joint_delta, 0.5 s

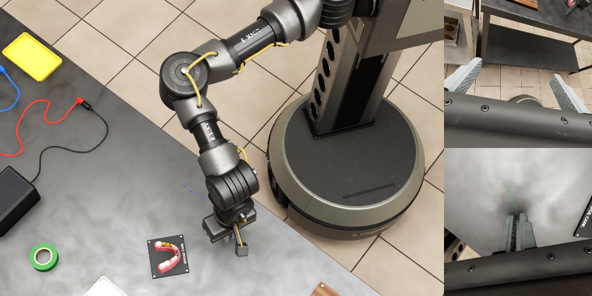R joints 92 76 -99 93 -82 0 -87, 421 -584 18, 1 0 -100, 24 -97 0, 8. L joints 81 42 -62 120 -61 3 -72, 504 74 216, 19 -76 -62, -90 -39 20, 110. Torso joints 751. Camera 934 -780 1578, -42 14 -90, 27 96 2

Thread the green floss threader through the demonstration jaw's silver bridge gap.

R523493451495523505503501 L503498501498498502502500 T498
